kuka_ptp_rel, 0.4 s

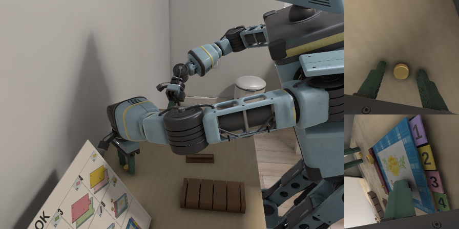R joints 84 51 -87 87 -47 40 8, 521 -163 828, 12 82 -56, -7 -56 -83, 0. L joints 102 22 -99 65 -94 74 93, 599 165 816, 0 0 -100, 75 -66 0, 50. Torso joints 440. Base. Camera 270 978 1537, 17 -84 -52, -98 -19 -2

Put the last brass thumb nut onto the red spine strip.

L: GRIP(0.0)
